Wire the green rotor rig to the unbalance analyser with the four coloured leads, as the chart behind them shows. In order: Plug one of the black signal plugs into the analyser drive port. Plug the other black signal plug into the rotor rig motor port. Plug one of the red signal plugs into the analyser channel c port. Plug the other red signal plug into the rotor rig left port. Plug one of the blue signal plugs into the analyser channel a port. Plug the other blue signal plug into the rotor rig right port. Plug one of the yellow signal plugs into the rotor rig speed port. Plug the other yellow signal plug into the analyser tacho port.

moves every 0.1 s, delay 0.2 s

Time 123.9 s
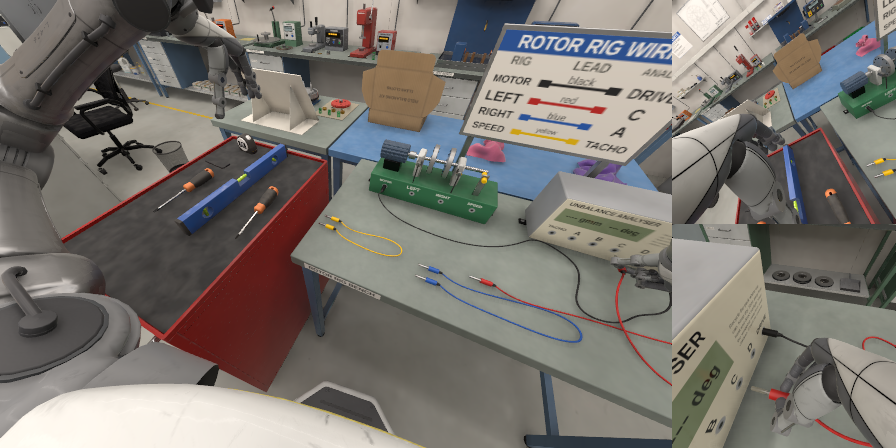C547 R691632329493583555581538454001t518538622i519562623m507549567r489547559e655550234 L450545379500600500473500404104t509510633i525388635m506387635r489387631e376544320

R502499506500501500500
R503498506
R503498506
hold
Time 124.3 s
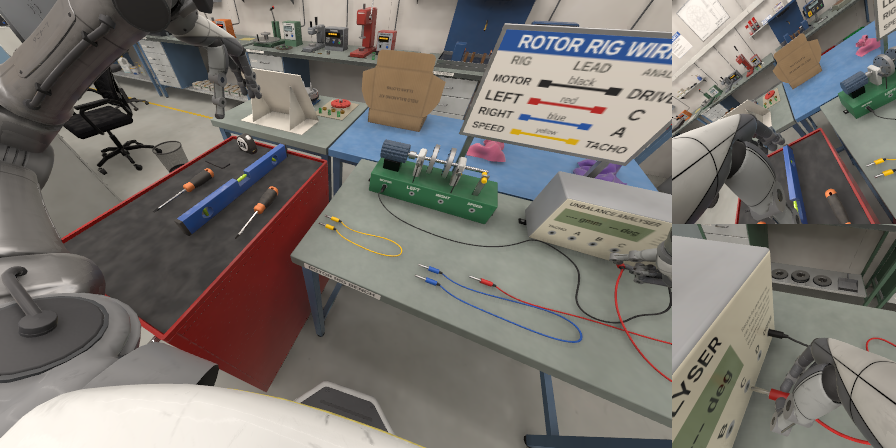C547 R693632332492584554580538453001t518538622i519561623m507549567r489547559e655551238 L450545379500600500473500404104t509510633i525388635m506387635r489387631e376544320

hold
hold
hold
hold
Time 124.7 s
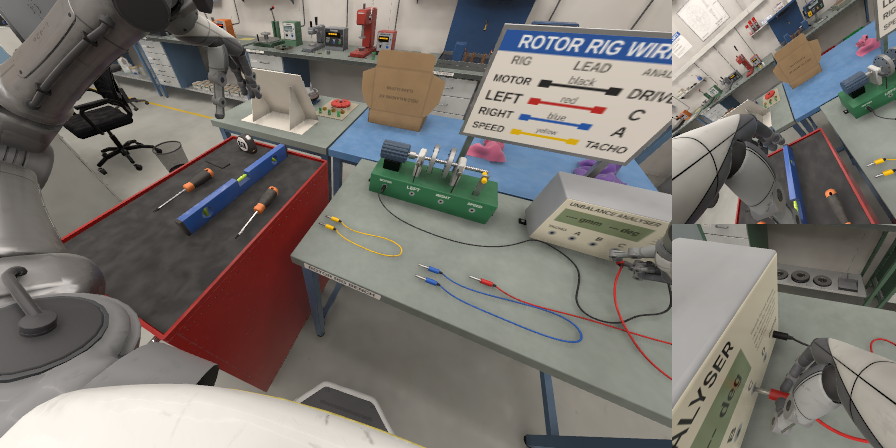C547 R693632334493584554580538453001t518538622i519561623m507549567r489547559e655552240 L450545379500600500473500404104t509510633i525388635m506387635r489387631e376544320

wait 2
R501498503t502510496i502489494m500500501r500500501
R503498506t502512495i502488493
R503499506t502514495i502487493
R501499504t503515495i503486493
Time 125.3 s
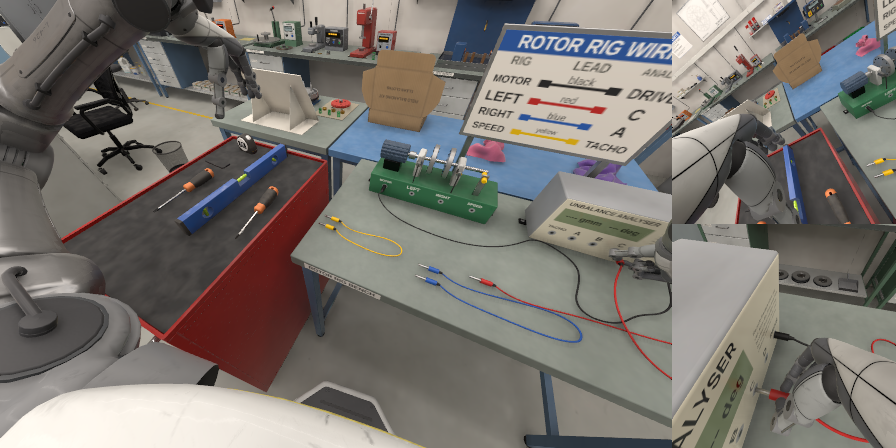C547 R694631335493584554580537453001t518538622i519561623m507549567r489546560e654552240 L450545379500600500473500404104t509510633i525388635m506387635r489387631e376544320

R501499504t503518493i504483491
R501499504t503521492i504481489
R501499504t504524490i505479487
R501499503t504526488i506476485
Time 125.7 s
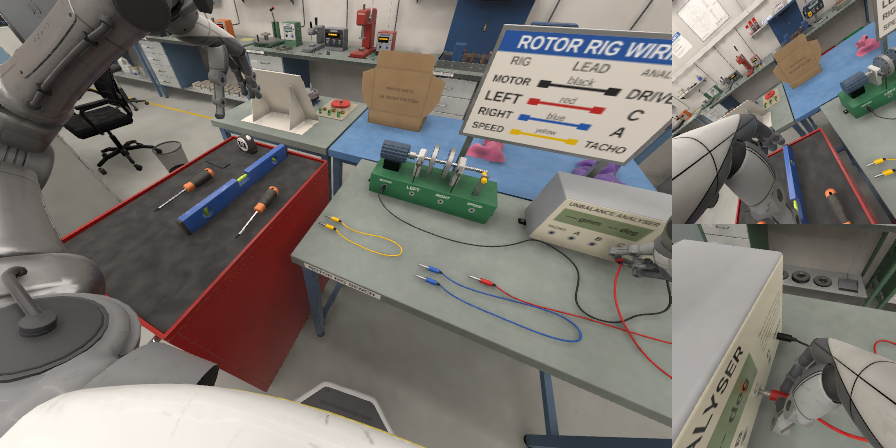C547 R695631337493584554580537453000t518538622i519561623m507549568r489547560e654553242 L450545379500600500473500404104t509510633i525388635m506387635r489387631e377544321

R501499503t504528486i506474482
R501498503t504528486
R502498505t504528486
R503499507t504528486
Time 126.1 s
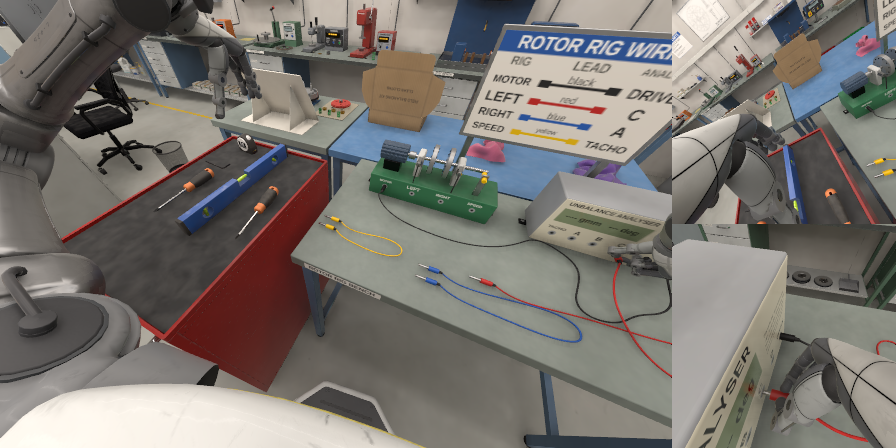C547 R695632337493584554580537453000t518539622i519561623m507549568r489547560e654553243 L450545379500600500473500404104t509510633i525388635m506387635r489387631e377544320

R504498509t504529486
R504498510t504529486
R504498511t504529486i506475483
R504498509t504529485
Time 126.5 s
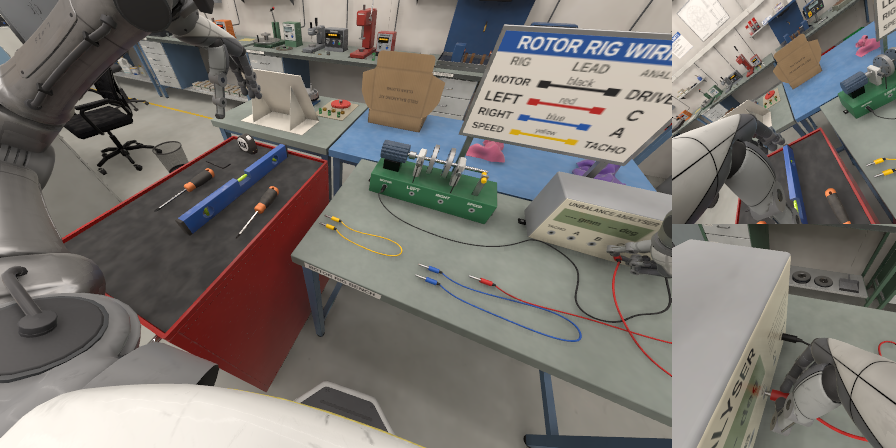C547 R696632339492584554580537453000t518538622i519560623m507549568r489547560e654554245 L450545379500600500473500404104t509510633i525388635m506387635r489387631e377544321

Rt503528485
Rt504529486
Rt504529486
Rt504529486
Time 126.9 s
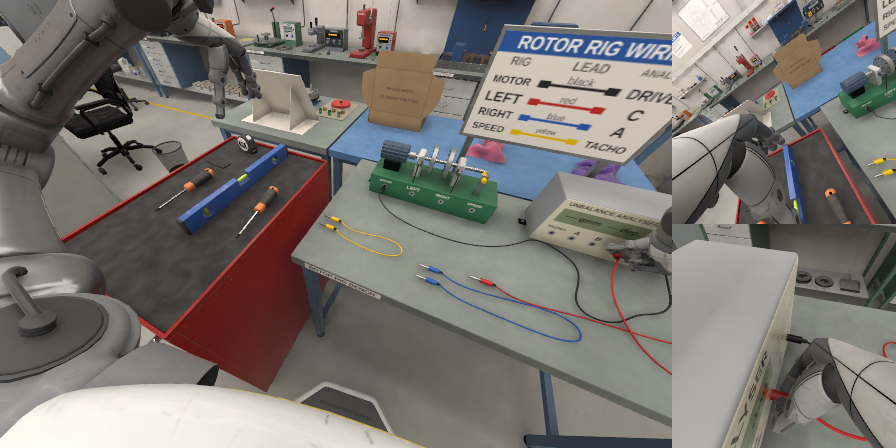C547 R697632341492584554580537452000t518538622i519560623m507549568r489547560e653555247 L450545379500600500473500404104t509510633i525388635m506387635r489387631e377544321

Rt504529485
R500498502t504529485
R499498500t504529485
R499498498t504529486
R498498497t504529486
Rt504529485
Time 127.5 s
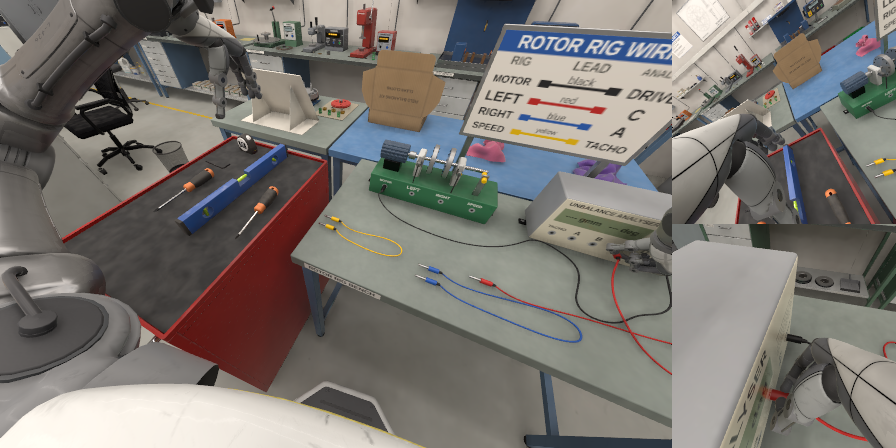C547 R696632340493584554580537453000t518539622i519561623m507549568r489547560e653555246 L450545379500600500473500404104t509510633i525388635m506387635r489387631e376544320

Rt503528485i506474482
Rt503528485
Rt503528485
Rt502522490i504480488
Rt500508497i501492496
R499498499t500499500i499500500
Ri500501500
R499498500t500499500
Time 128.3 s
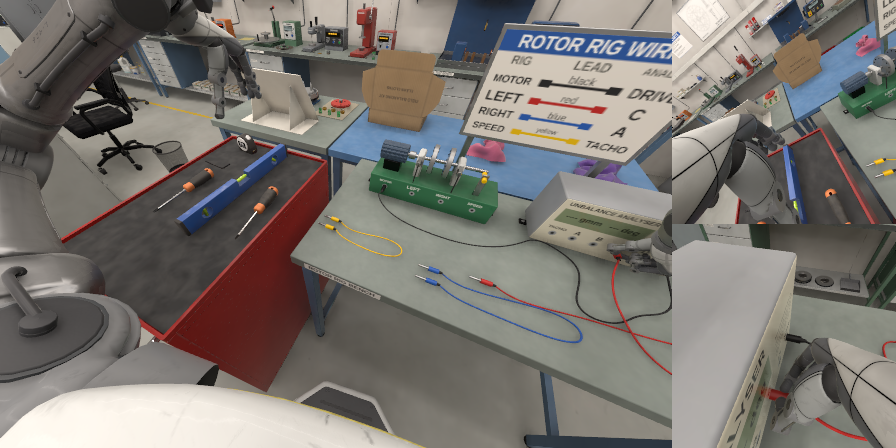C547 R696631339493584554580538453001t518538623i519561623m507549568r489547560e653554245 L450545379500600500473500404104t509510633i525388635m506387635r489387631e376544320

Ri500501500
R499499499t500498499i500502499
R498499497t499495499i499506499m500499504r500499503
R498497495i499506500m500498507r500499506
R499489492t499498500i499504501m499498508r500499506
R499480488500499500500i500501501m499499507r500499506
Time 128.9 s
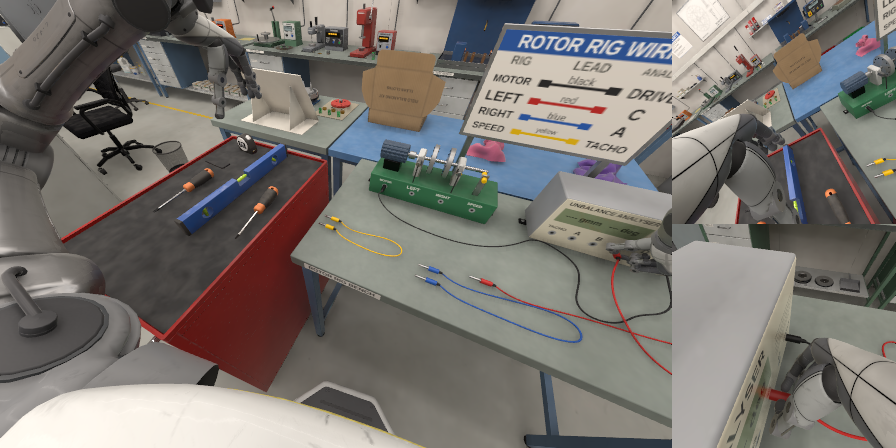C547 R696631339493584554580538453006t517535622i519565623m507549569r489546561e653554245 L450545379500600500473500404104t509510633i525388635m506387635r489387631e376544320

R495475483500495499500m500500505r500498505
R490474478501491498500i500499500
R479477474502485497500m500500502r500499502
R469481474503478496500
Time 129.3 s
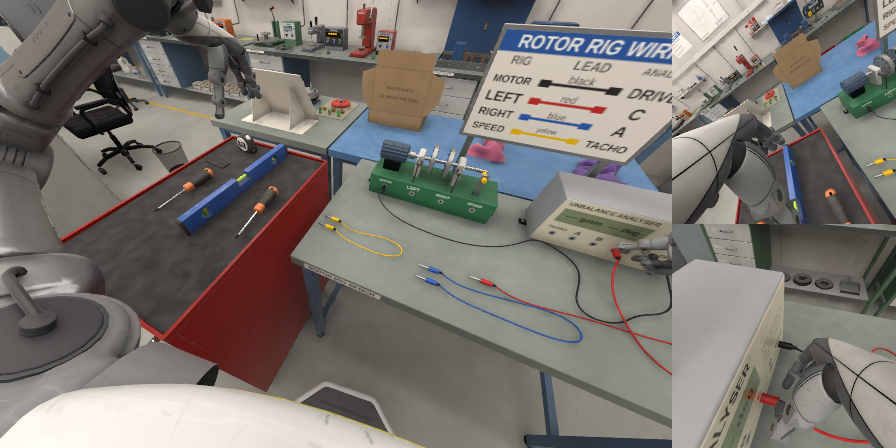C547 R695625335492584554581537455010t517532622i518569624m507547578r489544569e655549238 L450545379500600500473500404104t509510633i525388635m506387635r489387631e376544320

R462490481503474495500
R457499488503473495500
R454504494504473495500
R454505496504473495500
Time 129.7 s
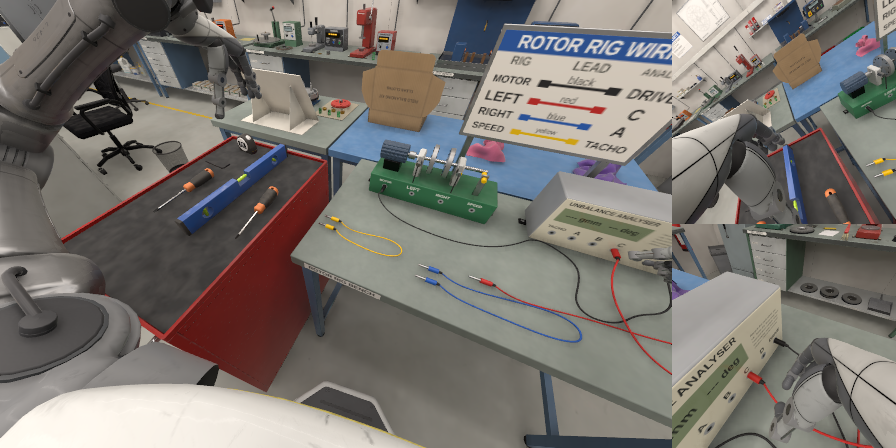C547 R683617325482583553593532482009t517532622i518569624m507547580r489543571e655539222 L450545379500600500473500404104t509510633i525388635m506387635r489387631e376544320

R454506496504472495500
R453506495504472495500
R454505495504473495500
R453506496503473495500
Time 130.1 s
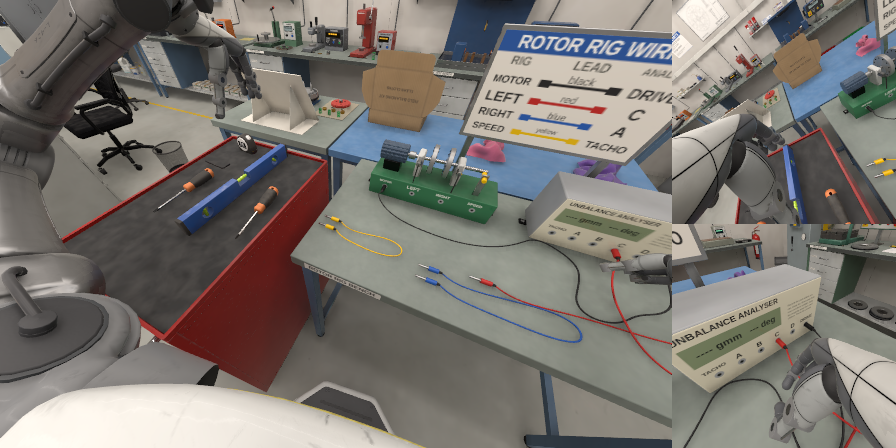C547 R666619323471582549596524517009t517532622i518569624m507547580r489543571e655536214 L450545379500600500473500404104t509510633i525388635m506387635r489387631e376544320

R453506497504473495500
R453506497504472495500
R453506497504472495500e501503506
R454505497504474495500
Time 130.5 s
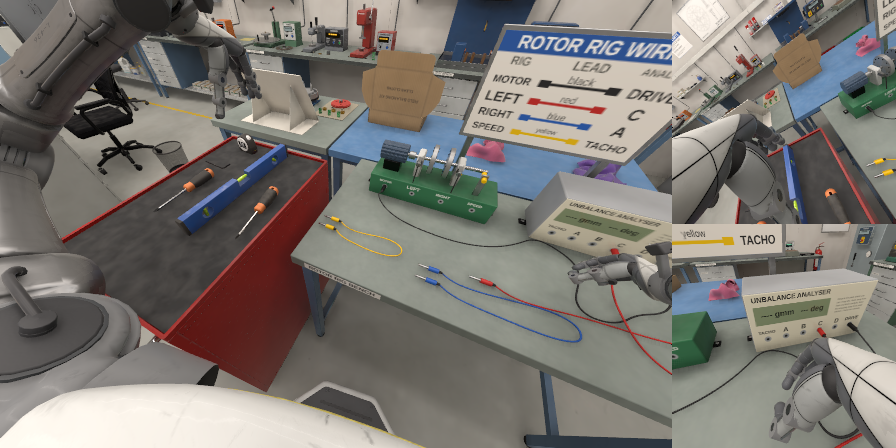C547 R646622321460583538583515555009t517532622i518569624m507547580r489543571e654536212 L450545379500600500473500404104t509510633i525388635m506387635r489387631e376544320

R457504497504476495500
R462505497503479496500
R472504498502484497500
R480502499501489498500
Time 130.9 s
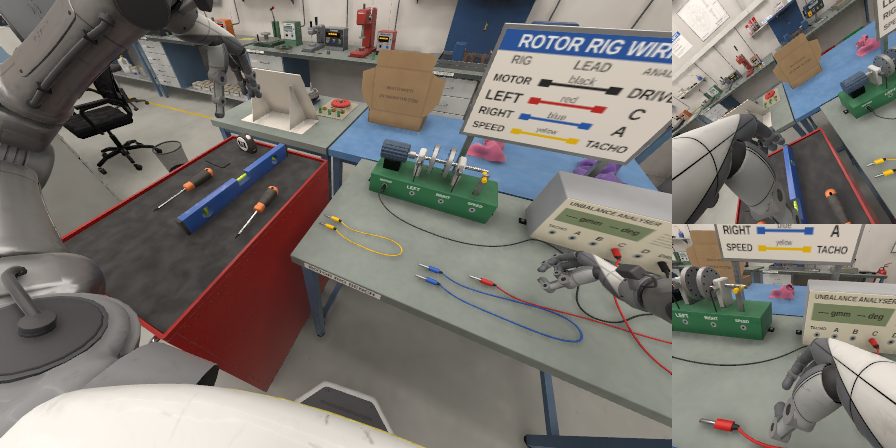C547 R624624319454586524552504585009t517532622i518569624m507547580r489543571e655537214 L450545379500600500473500404104t509510633i525388635m506387635r489387631e377544320

R488501499501494500500
hold
hold
hold
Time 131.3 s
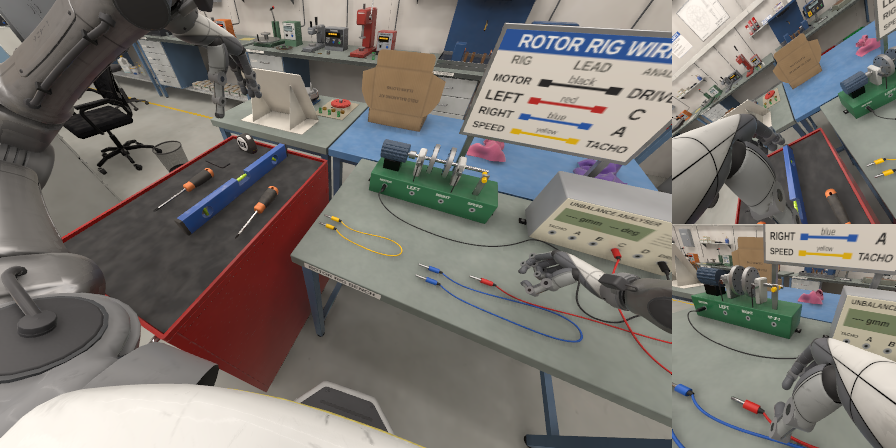C547 R615625319454587518537500593009t517532622i518569624m507547580r489543571e655539216 L450545379500600500473500404104t509510633i525388635m506387635r489387631e377544320

R490507502500501500500
R482515506500503500500
R479520509500504499500
R479521509500505499500
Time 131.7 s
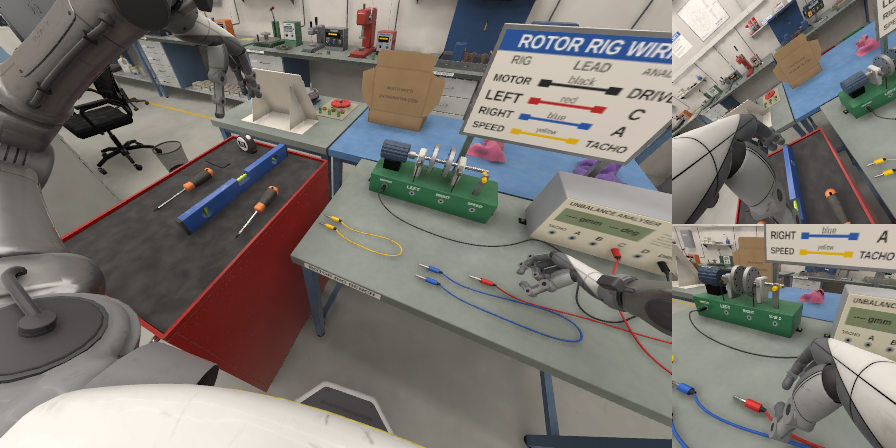C547 R613627319453586518537500593009t517532622i518569624m507547580r489543571e655540217 L450545379500600500473500404104t509510633i525388635m506387635r489387631e377544321

R485518507
R491516504500502499500
R494515501
R496513500
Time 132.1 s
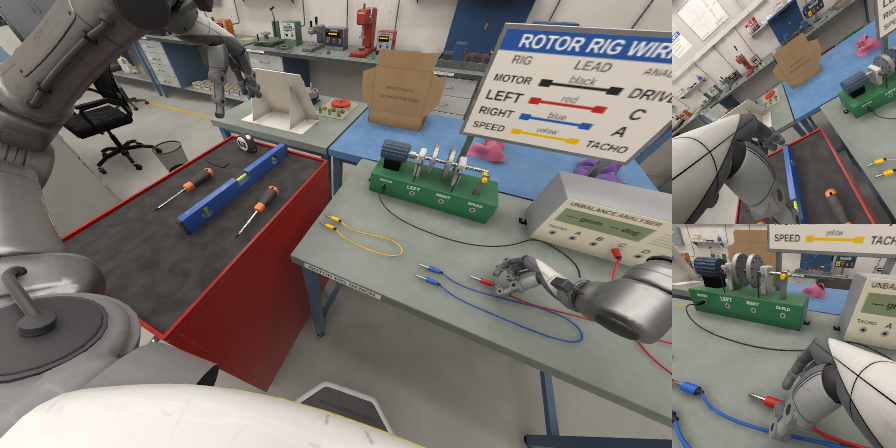C547 R606636323454586521542500591009t517532622i518569624m507547580r489543571e656551223 L450545379500600500473500404104t509510633i525388635m506387635r489387631e377544320

R498507500
hold
hold
Rt500503500i500497500
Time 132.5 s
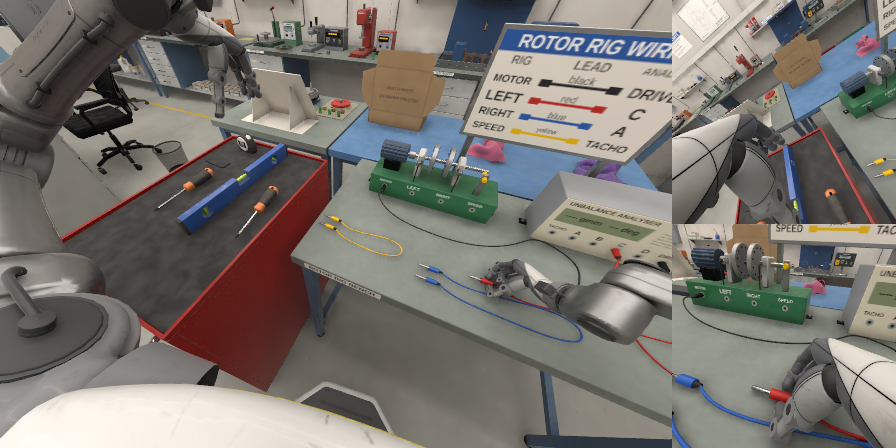C547 R604641324455587521543500590009t517532622i518568624m507546580r489543571e656556225 L450545379500600500473500404104t509510633i525388635m506387635r489387631e377544320

R500502499t501504500i501495500
Rt501504500
Rt500504501i500496501
Rt501503501i500496501
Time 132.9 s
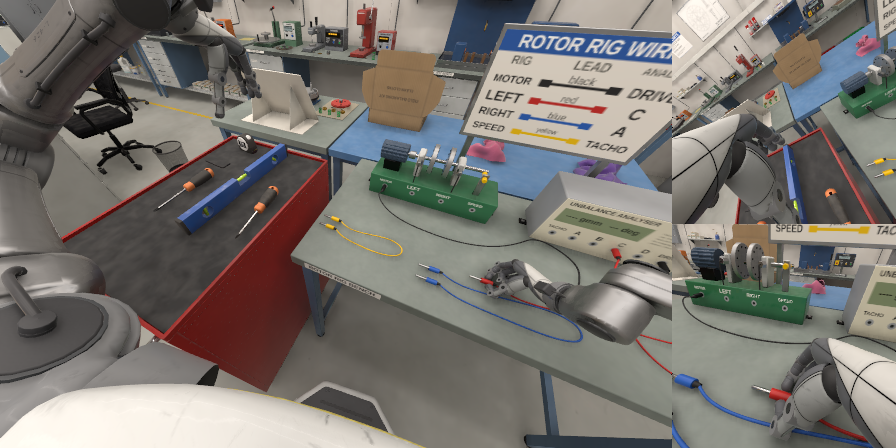C547 R604641324455587521543500590004t517535622i519565623m507547580r489543571e656556225 L450545379500600500473500404104t509510633i525388635m506387635r489387631e377544320

Rt500503499i500497498
R499502498t501511495i502489493m500500497r500501498
Rt502519491i504481488r500500497
Rt502521491i504480488m500500496r500500497
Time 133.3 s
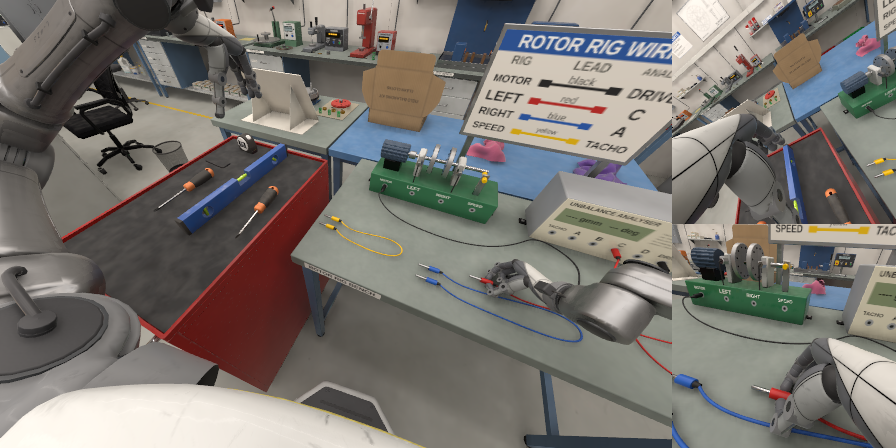C547 R604641324455587521543500590001t517537622i519563623m507547580r489543571e656556225 L450545379500600500473500404104t509510633i525388635m506387635r489387631e377544320

Rt502521492i504481489m500500497r500500497
R499501499t502521492m500500497r500500497
Rt502520492m500500497r500500497
Rt502520492m500500497r500501497
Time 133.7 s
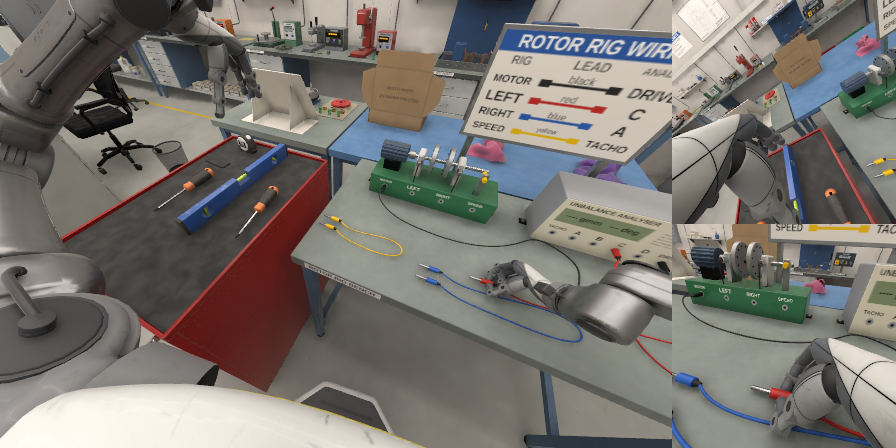C547 R604642324455587521543500590000t518538621i519561622m507547575r489544567e656557225 L450545379500600500473500404104t509510633i525388635m506387635r489387631e377544320

Rt502520492m500500497r500501497
Rt502520492m500500497r500501497
Rt502520492m500500497r500501497
Rt502520492m500501498
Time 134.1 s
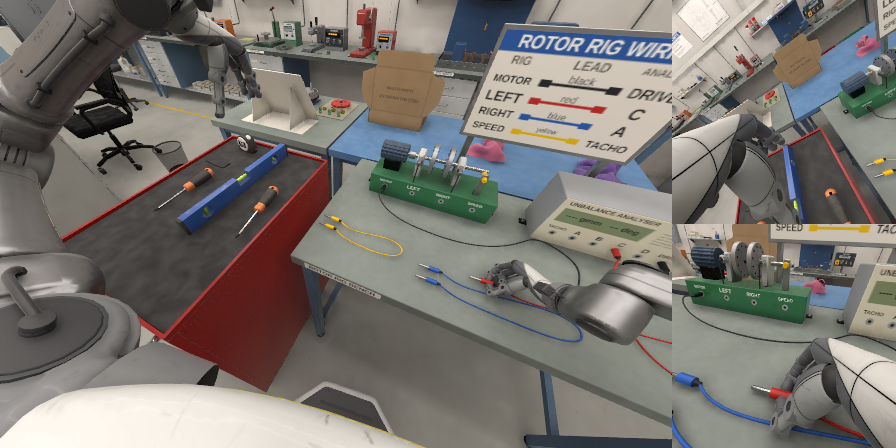C547 R604642324455587521543500590000t518539621i519562622m507547572r489545563e656557225 L450545379500600500473500404104t509510633i525388635m506387635r489387631e377544321

R499495499500501501500t502520492m500501498r500501499
R499485500500504501500t502520492m500502499r500501499
R495474505500507502500t501518493i503483491m500501499
R488467511499511503500t501513496i502488494m500501499
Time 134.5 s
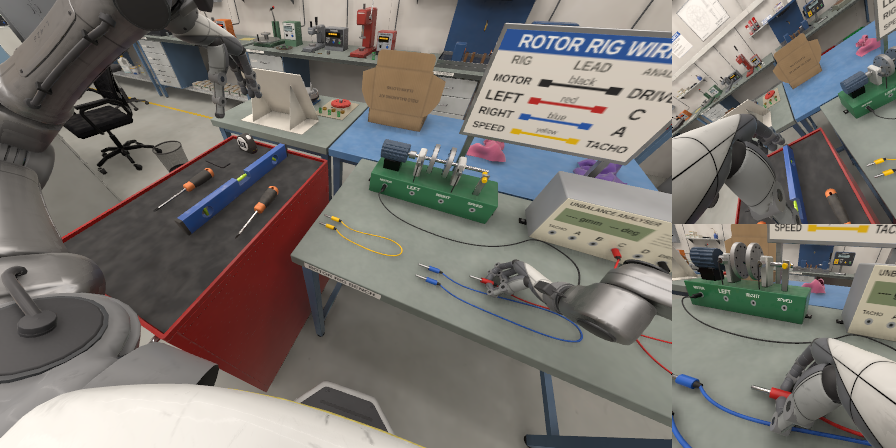C547 R604640324455587522544501590000t518539621i519562622m507548568r489546561e656556225 L450545379500600500473500404104t509510633i525388635m506387635r489387631e377544320

R480466521498517504500t501513496e498507524
R472466531497523505500t501515495i501485493e495518543
R467473537497526506500t501518493i503483491
R465486539497528506500t502520491i504481489
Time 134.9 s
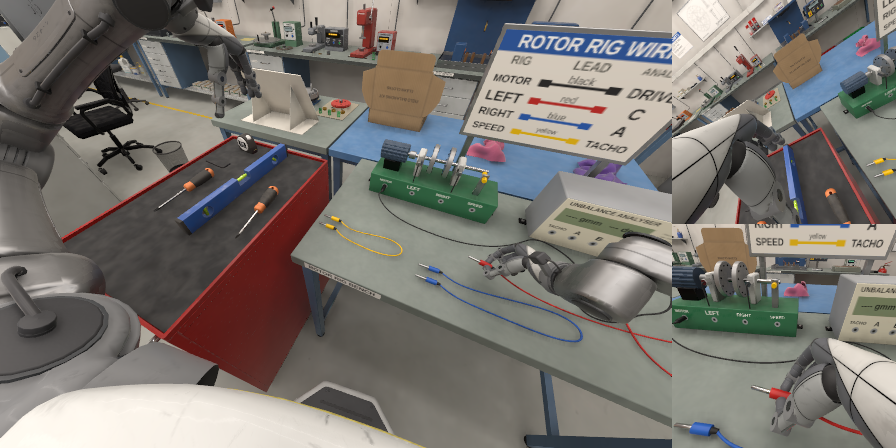C547 R599629329455585528558504581001t518538621i519562622m507549567r489546560e656556229 L450545379500600500473500404104t509510633i525388635m506387635r489387631e377544321

R464495540497529506500t502521491i504480488
R464499539497529506500t502520491
R463501539497529506500t501520491
R463501539497529507500t502520491e448521570
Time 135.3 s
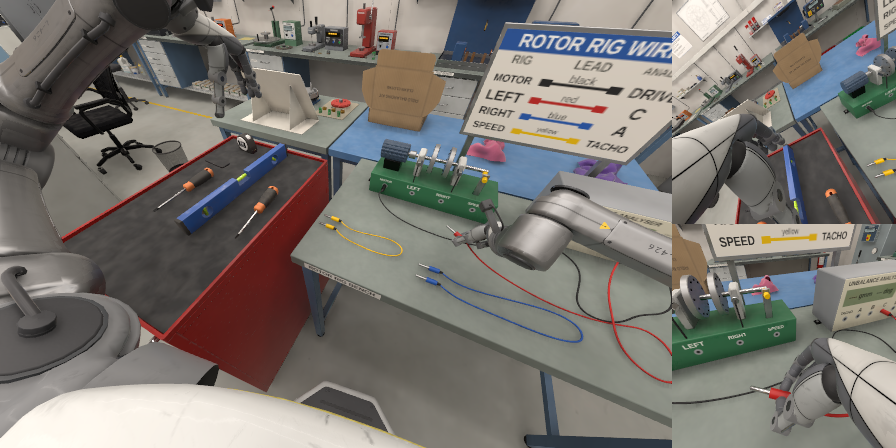C547 R586621346461582541585515551000t518539621i520562623m507549567r489546560e648570255 L450545379500600500473500404104t509510633i525388635m506387635r489387631e377544320

R462501539496529507500t501520491e446503568
R463502539496529506500t501520491e444487565
R466502539497528506500t501520491e444480557
R471503537497526506500t501520492e445477548
